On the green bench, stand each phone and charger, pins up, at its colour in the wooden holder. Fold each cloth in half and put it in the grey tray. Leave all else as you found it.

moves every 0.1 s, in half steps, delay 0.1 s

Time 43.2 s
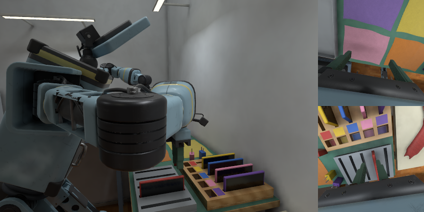C507 R511566384500600501522500402030e490514311 L476549537500600500520500402110e408475568

R449504477
R463508484
R476516489
R487532494
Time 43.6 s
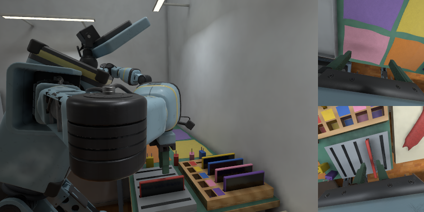C507 R501567379500600500522500402030e483513304 L476549537500600500520500402110e408476568

R495546498498500499500
R498550499
R500546500
R500536500
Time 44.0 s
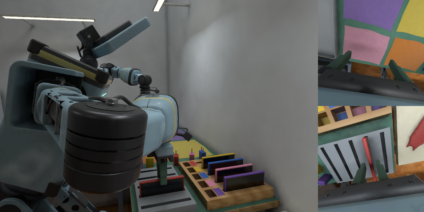C507 R499577379500600500521500402030e482516304 L476549537500600500520500402110e408476568

R500524500
R500512500
hold
hold
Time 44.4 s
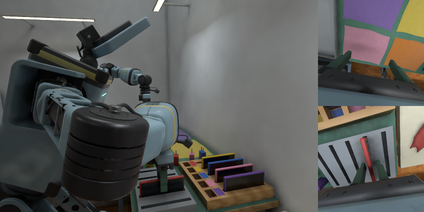C507 R499581379500600500522500402030e482519304 L476549537500600500520500402110e408476568

hold
R500500500500500500495
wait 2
R500500500500500500495
hold
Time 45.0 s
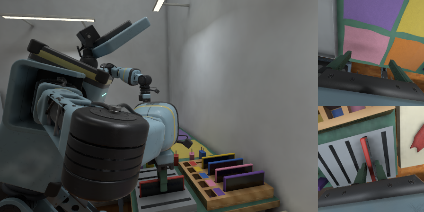C507 R499581379500600500522500402025e482519304 L476549537500600500520500402110e408476568

R500498500500500500495
hold
R500500500500500500495
hold
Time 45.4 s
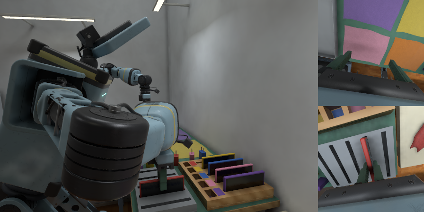C507 R499581379500600500522500402015e482519304 L476549537500600500520500402110e408476568

R500502500500500500497
hold
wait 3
R500490500
R500478500
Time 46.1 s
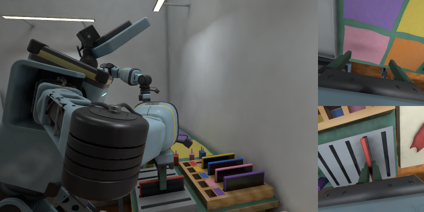C507 R499581379500600500522500402010e482519304 L476549537500600500520500402110e408476568

R500464500
R500452500
R500442500
R502436501e503472499
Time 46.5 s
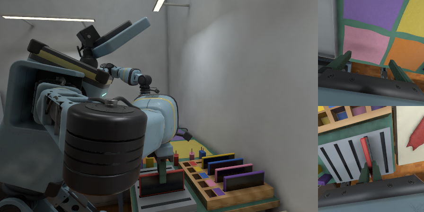C507 R499574379500600500522500402010e482516304 L476549537500600500520500402110e408476568

R507436505e510470507
R514444513e517476512
R524462524
R538476537
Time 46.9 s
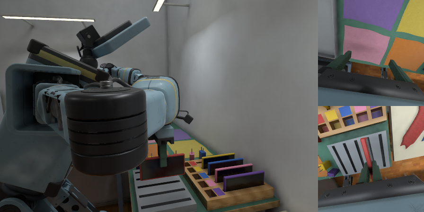C507 R501561380500600500522500402010e484511305 L476549537500600500520500402110e408475568

R551492549
R562498558
R567500562
R569498566e550498570
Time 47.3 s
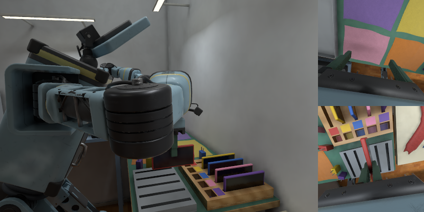C507 R511558389500600500522500402010e494511315 L476549537500600500520500402110e409475568

R569498566e545494570
R569500566e540496572
R571500566
R571500566
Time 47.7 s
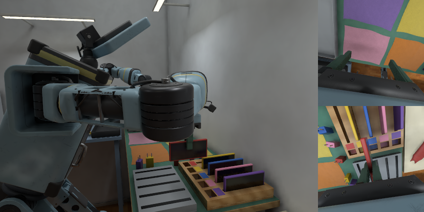C507 R526558403500600499522500402010e504511330 L476549537500600500520500402110e408475568

R569500566
R568498565
R565500561
R559500555
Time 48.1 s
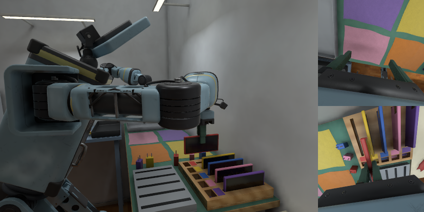C507 R541558417500600500522500402010e510510348 L476549537500600500520500402110e409475568

R549504543
R537508534
R527518523500500500500
R518528514
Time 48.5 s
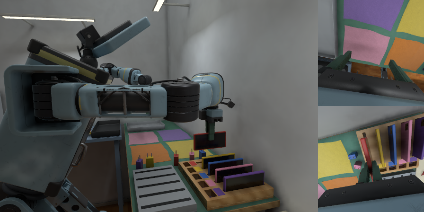C507 R552559427500600500522500402010e513510361 L477549537500600500520500402110e408475568

R509540509
R503544503
R500534500
R501522498
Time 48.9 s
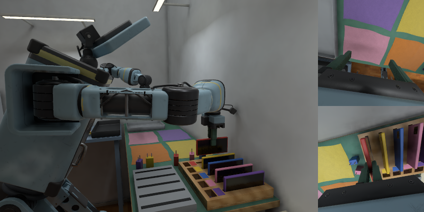C507 R554566429499600499522500402010e513514365 L477549537500600500520500402110e408475568

R500510500
R500504500
hold
hold
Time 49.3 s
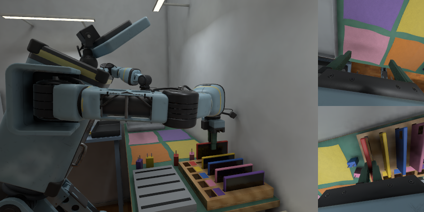C507 R554570429499600500522500402010e513516365 L477549537500600500520500402110e408475568

R500504500501500498500
R500510500
R498514499501500498500
R500514500
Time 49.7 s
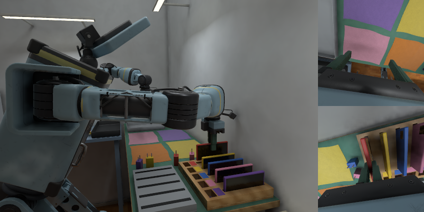C507 R554572429500600500522500402010e512516365 L476549537500600500520500402110e408475568

R500516500
R500516500
R500518500
R500520500
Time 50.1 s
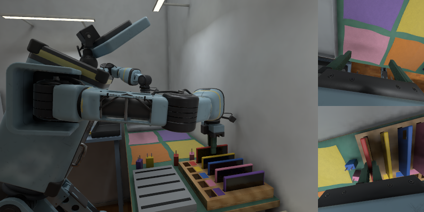C507 R554575429501600500522500402010e512518364 L476549537500600500520500402110e408475568

R500520500
R500516500
hold
hold
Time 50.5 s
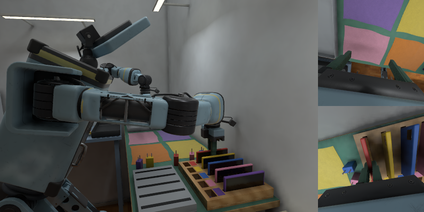C507 R554579429501600500522500402010e512520365 L477549537500600500520500402110e408475568

hold
R500500500500500500520
hold
hold
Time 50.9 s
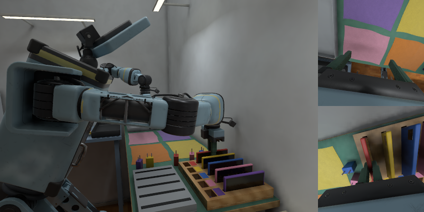C507 R554580429501600500522500402018e512520365 L476549537500600500520500402110e408475568

hold
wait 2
R500490500
R500480500
R500466500
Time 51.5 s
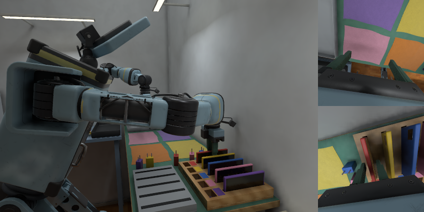C507 R554579429501600500522500402030e512520365 L476549537500600500520500402110e408475568

R498458499
R498454504
R497458512500500500505
R492472523
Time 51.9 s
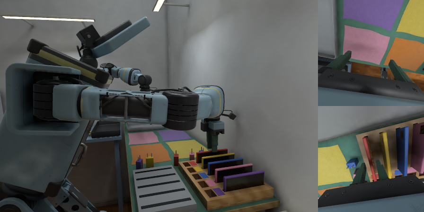C507 R554571429501600500522500402030e512516364 L476549537500600500520500402110e408475568

R487486534500500500512
R483498547499502502500
R479504556499502502506
R480510555
